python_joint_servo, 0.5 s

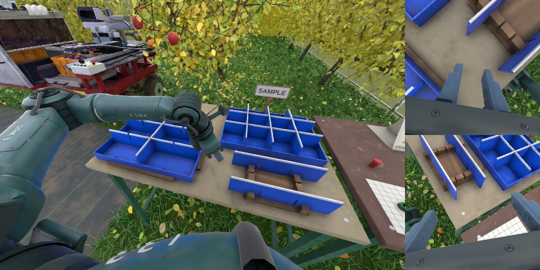R joints -12 57 56 114 -72 100 -60, 337 -418 246, 50 58 -65, 87 -37 33, 110. L joints 87 42 -88 120 -102 68 25, 429 60 125, 25 -35 -90, -82 -58 0, 30. Torso joints 345. Base. Camera 111 23 481, 73 20 -65, 27 -96 0
right.servo_j([-0.213, 0.993, 0.982, 1.993, -1.265, 1.753, -1.053])
right.gripper.move(0.110)
left.servo_j([1.527, 0.730, -1.544, 2.087, -1.784, 1.181, 0.436])
left.gripper.move(0.030)
torso.move(0.345)
base.move(0.000, 0.000, 0.000)

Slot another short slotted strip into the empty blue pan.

right.servo_j([-0.214, 0.991, 0.982, 1.993, -1.266, 1.753, -1.055])
left.servo_j([1.528, 0.399, -1.548, 1.918, -1.696, 1.154, 0.205])
